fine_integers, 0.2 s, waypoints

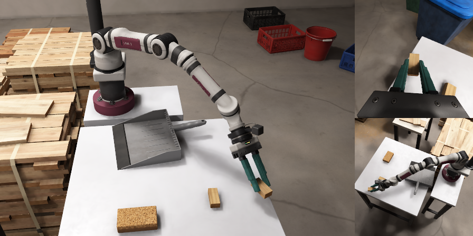R 451 -562 67, 30 -68 -67, -92 -40 0, 27. Camera 140 -1194 801, 8 80 -60, 99 -10 0
45082,-56186,6735,21106,-13822,9376,2672

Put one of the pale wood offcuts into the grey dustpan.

44236,-55546,7199,21408,-13666,9288,0
